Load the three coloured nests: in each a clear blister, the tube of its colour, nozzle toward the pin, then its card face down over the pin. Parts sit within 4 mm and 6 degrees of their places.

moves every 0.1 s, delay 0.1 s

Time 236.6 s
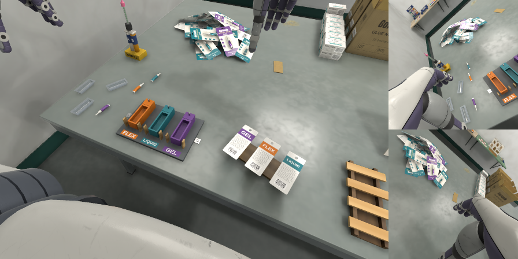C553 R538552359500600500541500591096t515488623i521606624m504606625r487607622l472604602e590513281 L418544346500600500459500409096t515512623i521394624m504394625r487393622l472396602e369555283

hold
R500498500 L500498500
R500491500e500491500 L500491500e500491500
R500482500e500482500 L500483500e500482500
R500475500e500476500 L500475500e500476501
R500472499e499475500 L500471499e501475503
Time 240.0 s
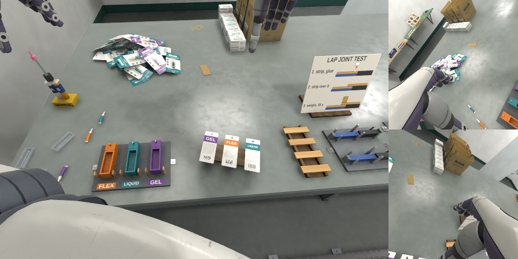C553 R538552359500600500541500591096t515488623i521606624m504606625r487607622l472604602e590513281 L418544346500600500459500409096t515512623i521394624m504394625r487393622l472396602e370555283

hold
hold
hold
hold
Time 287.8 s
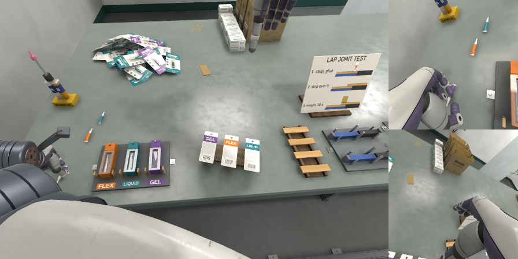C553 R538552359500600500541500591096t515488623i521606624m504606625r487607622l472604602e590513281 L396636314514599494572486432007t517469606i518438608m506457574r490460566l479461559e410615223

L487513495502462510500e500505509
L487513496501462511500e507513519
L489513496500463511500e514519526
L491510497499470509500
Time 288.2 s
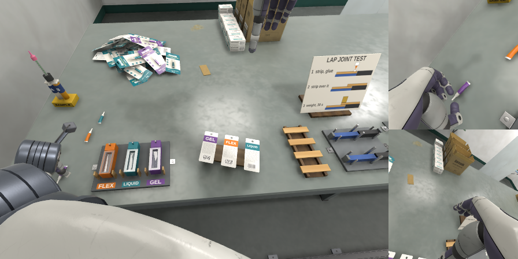C553 R538552359500600500541500591096t515488623i521606624m504606625r487607622l472604602e590513281 L391641313503600501597498476006t517469606i518438608m506457574r490460566l478461559e412617226

L494507498499479505500
L496504499499490502500
hold
hold
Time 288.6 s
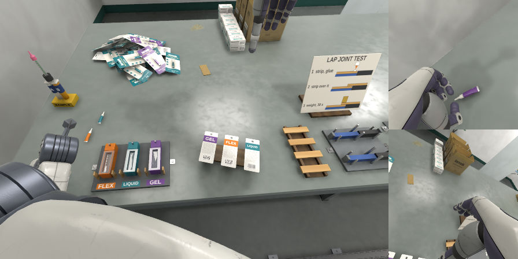C553 R538552359500600500541500591096t515488623i521606624m504606625r487607622l472604602e590513280 L388644311494600500600506507006t517469606i518438608m506457574r490460566l478461559e416623233

L500500500500500500500
hold
L498502499
L494506496
L491513493
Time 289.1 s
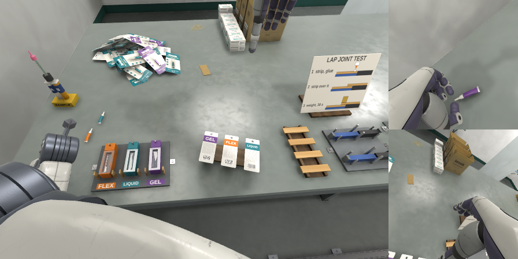C553 R538552359500600500541500591096t515488623i521606624m504606625r487607622l472604602e590513281 L387645311494600500600506507006t517469606i518438608m506457574r490460566l478461559e416623234

L490519492500499500500
L492520494
L496516497
L499510500e500499497
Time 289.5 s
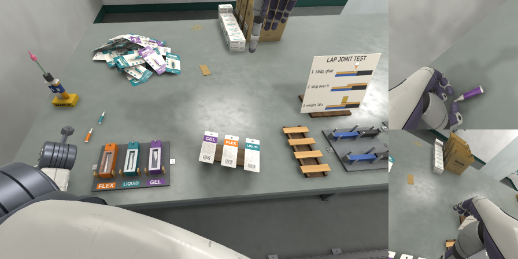C553 R538552359500600500541500591096t515488623i521606624m504606625r487607622l472604602e590513281 L384651309494600500599506508006t517469606i518438608m506457574r490460566l478461559e418622230

L501505500
hold
L500501500
hold
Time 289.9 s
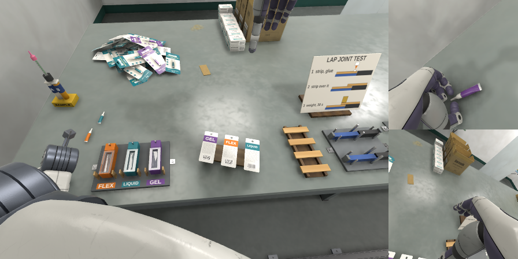C553 R538552359500600500541500591096t515488623i521606624m504606625r487607622l472604602e590513281 L384654309494600500599506508006t517468606i518438608m506457574r490460566l478461559e418622229

Lt500496501i501505500
hold
L499502500i500505500
L499502500t500498500i500505500
Li500505500
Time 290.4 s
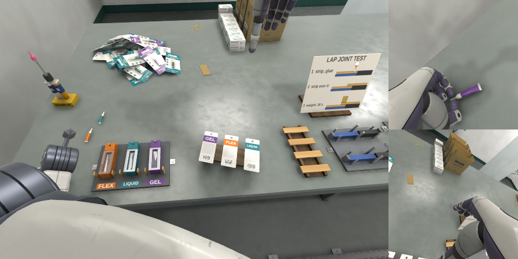C553 R538552359500600500541500591096t515488623i521606624m504606625r487607622l472604602e590513281 L384654309494600500599506508000t517464606i518443608m506457574r490460566l478461559e418622229

Lt500499500i500505500
Lt500502500i500501500
Lt501499499i501503499m500500498r500500498l500499499
Lt501496498i501504497m500500497r500500497l501500497
Lt501495498i501505497m500500497l501499497
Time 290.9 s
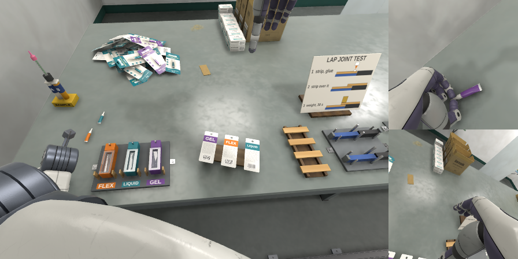C553 R538552359500600500541500591096t515488623i521606624m504606625r487607622l472604602e590513281 L384654309494600500599506508000t517464606i519447608m506457574r490460566l478461559e418622229

L500500500t501494498i501505498m500500497r500500497
L500496500m500500497r500500497l501499497
L500490500500501500500t500495498m500500497r500500497
L501479501500502500500i500505497m500500497r500500497
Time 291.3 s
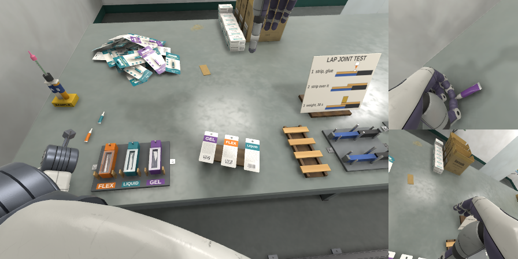C553 R538552359500600500541500591096t515488623i521606624m504606625r487607622l472604602e590513281 L384653309494600500599506508000t518462605i520448607m506457570r490460562l479460556e418622229

L504469502500506499500m500500497r500500497l500500498
L511465504499518497500e482488494
L517467505499530494500t501495498m500500497r500499497l500500498e477481484
L521472507499538493500e476477479
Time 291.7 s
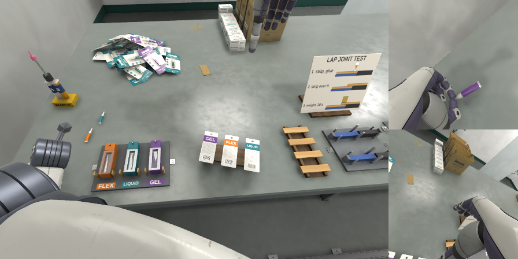C553 R538552359500600500541500591096t515488623i521606624m504606625r487607622l472604602e590513280 L386643309496600500600504498000t518462605i519449607m507456566r491460559l479460553e414620229

L523477507499540492500e478477480
L524481509498541493500m500499498r499499499l500499499e477475484
L525484509497541494500
L526486510497541495500
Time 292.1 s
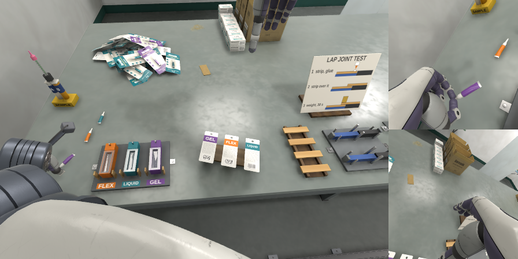C553 R538552359500600500541500591096t515488623i521606624m504606625r487607622l472604602e590513281 L395633312505600497584494447000t518462606i519449607m507456564r491459557l479460552e404610222

L527488510497541496500r500498499l500499500
L529490510498540497500
L530493510498539498500e483489509
L531496510500536498500e492500512
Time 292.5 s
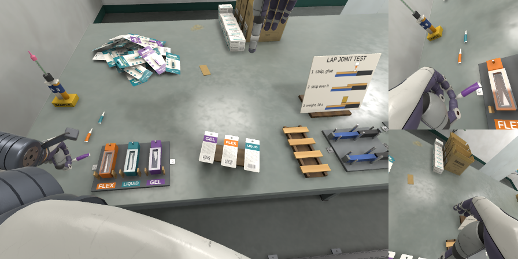C553 R538552359500600500541500591096t515488623i521606624m504606625r487607622l472604602e590513281 L406628316506599489542488410000t518462606i519449607m507455563r490457556l478458551e395601221

L530498510502533499500e494501511
L531499510503531499500
L530500509504529500500
L530501509506526500500
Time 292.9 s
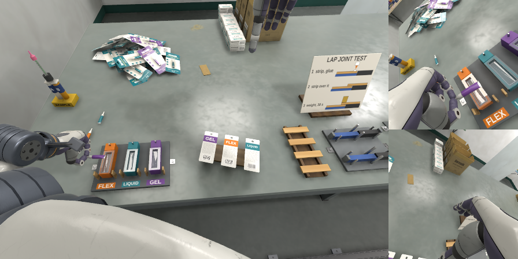C553 R538552359500600500541500591096t515488623i521606624m504606625r487607622l472604602e590513281 L418627319501599489496489401000t518462606i519449607m507455563r490457556l478458551e391600226

L530501508507524500500
L531501508507523499500
L530501508507522499500
L529502509508521499500
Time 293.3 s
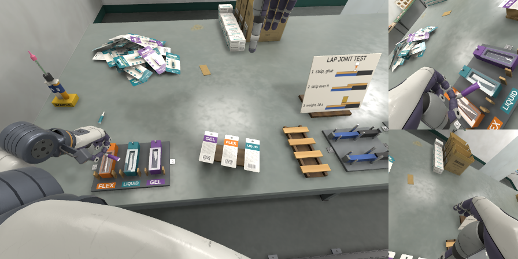C553 R538552359500600500541500591096t515488623i521606624m504606625r487607622l472604602e590513281 L430627323499600497462497407000t518462606i519448607m507455563r490457556l478458551e387599231

L530502509508520500500
L530502508509520500500
L530501508509520501500
L530502508508521501500
